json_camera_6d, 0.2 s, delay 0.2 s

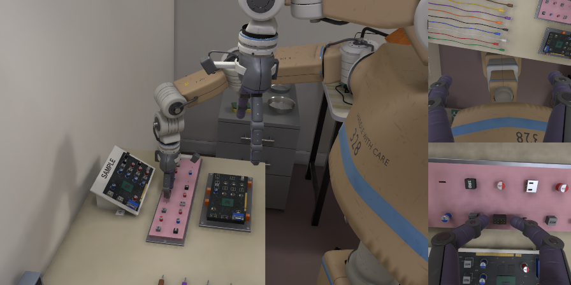R -135 142 1272, -5 84 54, -10 53 -84, 27, tips 0 -22 146, 0 22 147. L 58 -18 736, -5 84 54, -11 -54 84, 126, tips 0 75 146, 0 -74 147. Base. Camera 848, 6 -84 -54
{"right": {"position": [-0.135, 0.142, 1.272], "rotation": [0.993, 0.100, -0.057, -0.102, 0.530, -0.842], "gripper": 0.027, "thumb": [0.000, -0.022, 0.146], "index": [0.000, 0.022, 0.147]}, "left": {"position": [0.058, -0.018, 0.736], "rotation": [-0.993, 0.012, -0.118, -0.106, -0.539, 0.836], "gripper": 0.126, "thumb": [0.000, 0.075, 0.146], "index": [0.000, -0.074, 0.147]}, "base": [0.000, 0.000, 0.000]}

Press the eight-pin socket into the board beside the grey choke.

{"right": {"position": [-0.135, 0.144, 1.273], "rotation": [0.993, 0.101, -0.056, -0.102, 0.531, -0.841], "gripper": 0.025, "thumb": [0.000, -0.019, 0.146], "index": [0.000, 0.019, 0.147]}, "left": {"position": [0.058, -0.018, 0.736], "rotation": [-0.993, 0.013, -0.117, -0.106, -0.538, 0.836], "gripper": 0.126, "thumb": [0.000, 0.075, 0.146], "index": [0.000, -0.074, 0.147]}, "base": [0.000, 0.000, 0.000]}
